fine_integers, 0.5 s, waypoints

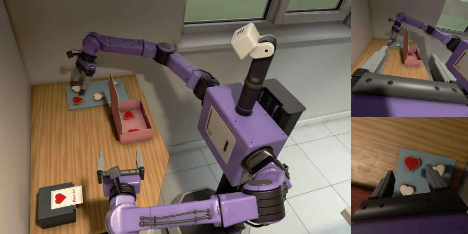R 587 -547 118, 39 15 -91, 36 -93 0, 71. L 543 94 314, -19 -98 -7, -98 19 0, 94. Base. Camera 648 608 971, -34 -65 -68, -92 37 11
58727,-54701,11787,-29400,-5529,-6491,7077,54265,9428,31388,11108,-13522,10380,9400,0,0,0

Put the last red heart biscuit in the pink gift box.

60581,-54700,7034,-29498,-5215,-6511,7077,54238,9439,31397,11096,-13523,10379,9400,-3,0,-4
